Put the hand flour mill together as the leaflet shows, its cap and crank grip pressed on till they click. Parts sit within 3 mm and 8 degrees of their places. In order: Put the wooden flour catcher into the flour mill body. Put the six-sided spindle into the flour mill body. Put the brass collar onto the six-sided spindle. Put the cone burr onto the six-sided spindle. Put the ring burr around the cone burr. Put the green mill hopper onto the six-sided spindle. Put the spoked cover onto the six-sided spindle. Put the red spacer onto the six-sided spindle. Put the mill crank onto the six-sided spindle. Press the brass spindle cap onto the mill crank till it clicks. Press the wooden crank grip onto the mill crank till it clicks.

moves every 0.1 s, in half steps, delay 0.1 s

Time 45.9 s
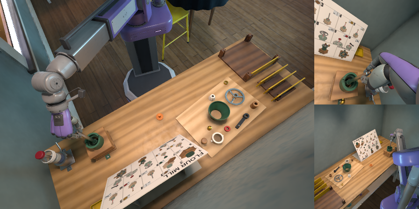C565 R406654287500600500502500400000t516539622i517561622m507532570r493528564l483531556e409609338

R501508498
R502508499t503515494
R502508501
R502504501
hold
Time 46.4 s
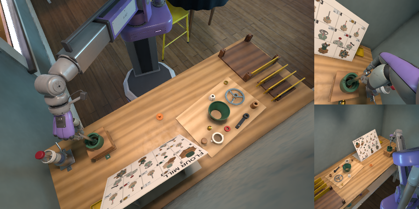C565 R406657286500600500502500400000t517539622i517561622m507532570r493528564l483531556e409611338

hold
R501500502t501510496i501489497r500500499
R500500500t500502499i500498499r500500499
Rt500499500i500501500r499500500
Rr499500500
Rt500499500i500501500r499500500
Rt500499500r500500499
Rt500496500i500503500
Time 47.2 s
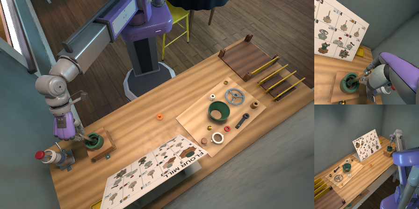C565 R406657286500600500502500400000t516537622i517563622m507532570r492528564l483531556e409612338

Rt500490500i500510501m500501506r500500503l500500506
Rt499485500i499513501r499502509l500500505
Ri499511501m499502512l500501510
Rm499503509r499501505l500500505
Ri499501500m500501504r500501503l500500506
